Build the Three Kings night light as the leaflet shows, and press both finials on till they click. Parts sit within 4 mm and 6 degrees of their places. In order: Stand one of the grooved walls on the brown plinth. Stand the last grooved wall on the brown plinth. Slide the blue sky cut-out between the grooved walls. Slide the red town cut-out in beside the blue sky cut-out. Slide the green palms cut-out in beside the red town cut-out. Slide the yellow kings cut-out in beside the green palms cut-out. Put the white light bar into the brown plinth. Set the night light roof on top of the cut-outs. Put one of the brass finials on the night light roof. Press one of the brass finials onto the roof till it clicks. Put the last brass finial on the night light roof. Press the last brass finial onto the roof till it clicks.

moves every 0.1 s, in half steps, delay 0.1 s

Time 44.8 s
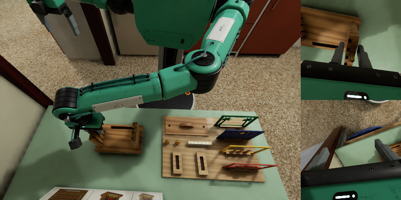C558 R413582383501600501597500474110e366562454 L443636300500600499400500505032e534575322

L503482500
L502456501
L504428501500498500500
L512412501500494500500e500454500
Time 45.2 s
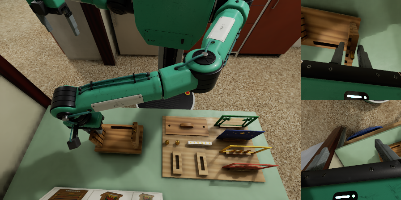C558 R413582383501600501597500474110e366562454 L443632300499600499400500505032e534573322

L536420503500486500500e528454487
L572446503500478500500e570466469
L601474500500470500500e599484458
L612492499502466501500e608492460
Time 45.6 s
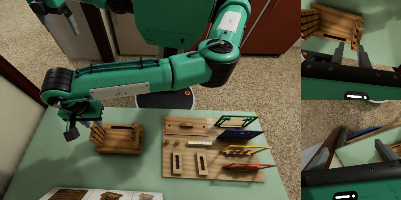C558 R413582383501600501597500474110e366562454 L450617300500600499400500496032e542564319

L614502500503464500500e611494468
L613506502501466498500
L613506505501468498500
L612506503501470498500
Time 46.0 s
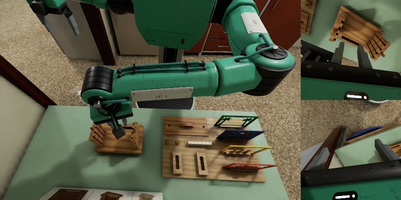C558 R413582383501600501597500474110e366562454 L473616299499600499404499472032e566562311

L616508501501470498500e606502494
L613508502501470498500e604502500
L613506502501470498497e605504506
L613508502501470498500e603504512
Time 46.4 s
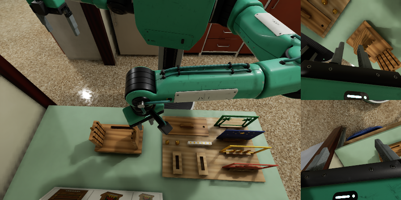C558 R413582383501600501597500474110e366562454 L496618299500600499413499452032e589562309

L611508500501470498500e600502517
L610508502502470501500
L610506502502470501500
L613506502501468498500
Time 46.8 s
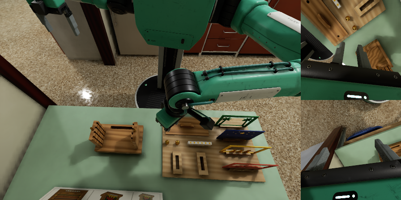C558 R413582383501600501597500474110e366562454 L516619299500600499423500436029e611563313

L610506502501468498500e593502540
L610506502501468498500
L610506502500468500500
L610506502500468500500
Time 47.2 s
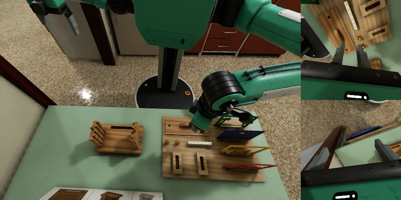C558 R413582383501600501597500474110e366563454 L541621299500600500442500418029e632564321

L612506503501468498500
L610506502501468498500e578508563
L611506500501466498497e574504568
L608506501500464500500
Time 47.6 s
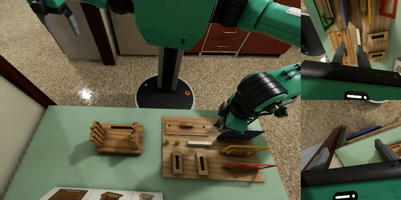C558 R413582383501600501597500474110e366563454 L565623299500600500463500407029e651567334

L603506502500462500500
L596506501498464499500
L582508503500474497500
L566512503501486498500
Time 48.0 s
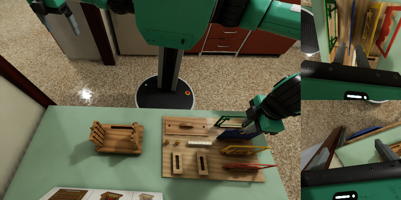C558 R413582383500600501597500474110e366563454 L584624298499600500486500401026e665570349

L544510502
L522504502
hold
hold
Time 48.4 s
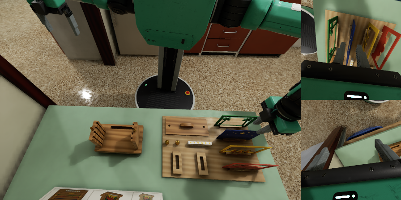C558 R413582383500600501597500474110e366563454 L596626298500600500496500400026e670572356

hold
hold
hold
L499498502
hold
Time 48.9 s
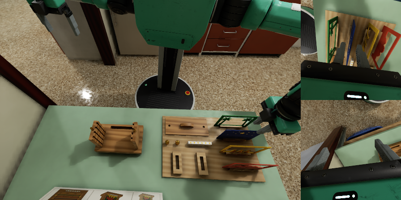C558 R413582383500600501597500474110e366563454 L596626299500600500495500400026e670572356

hold
hold
L496514499
L491530498
L491540498500502500500
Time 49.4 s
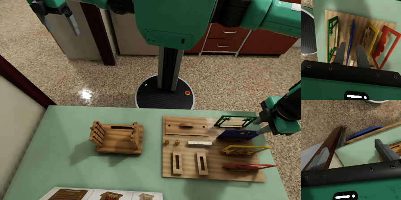C558 R413582383500600501597500474110e366563454 L596627298500600500495500400026e670572355

L494538501
L499530502
L500520503
hold
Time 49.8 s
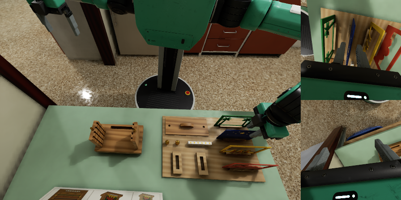C558 R413582383500600501597500474110e366563454 L594635298500600500494500400026e669574354

hold
hold
L499498502500500500474
hold
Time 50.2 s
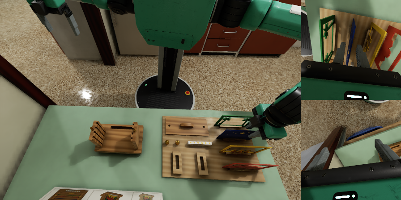C558 R413582383500600501597500474110e366563454 L594636298500600500494500400026e669574354

hold
L502500501
hold
hold
L502480501e498490499
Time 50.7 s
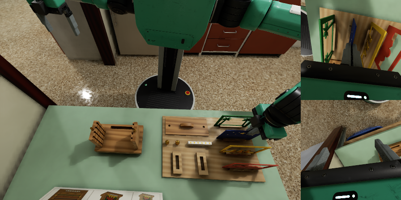C558 R413582383500600501597500474110e366563454 L594636298500600500494500400002e668574354

L502458501e500486500
L499430502e498484499
L492412501499500502500e495478496
L463412499e481476472
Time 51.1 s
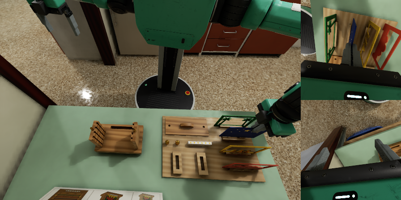C558 R413582383500600501597500474110e366562454 L594626298500600500494500400002e669572354

L431424497e462474448
L408446494e447472431
L398462494500500503500e440476430
L394470496e434476431
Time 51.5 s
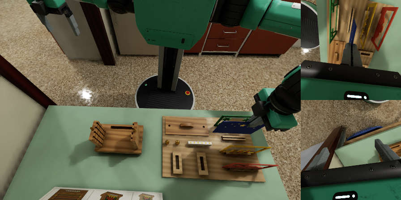C558 R413582383500600501597500474110e366562454 L579612297500600500494500400002e662566345

L394474496e426474432
L392476495499500504500e419476434
L392476495e421478441
L394476496
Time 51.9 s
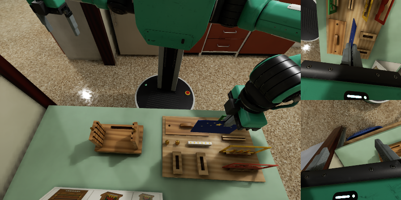C558 R413582383500600501597500474110e366563454 L556607296497600500495500400002e646561331

L394476496500500503500
L392476495
L391474494e404478458
L392476495498500503500e403478465
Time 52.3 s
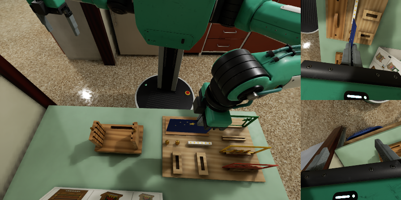C558 R413582383500600501597500474110e366562454 L533602295496600501495501400002e627557320

L392476495e404480471
L394476496499500504500e398486474
L394476496e399488480
L395476494499500504500e397488486
